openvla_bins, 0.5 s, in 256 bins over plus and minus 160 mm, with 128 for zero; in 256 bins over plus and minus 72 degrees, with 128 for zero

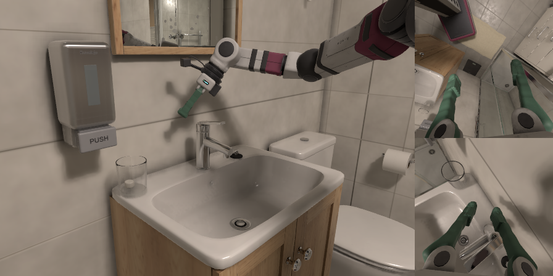R -67 -81 868, -60 78 17, 0 -21 98, 30. L 185 9 83, 0 96 28, 0 28 -96, 100. Camera 1208, 0 -96 -28

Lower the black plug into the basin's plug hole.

194 113 187 126 151 121 76 128 128 128 128 128 128 255
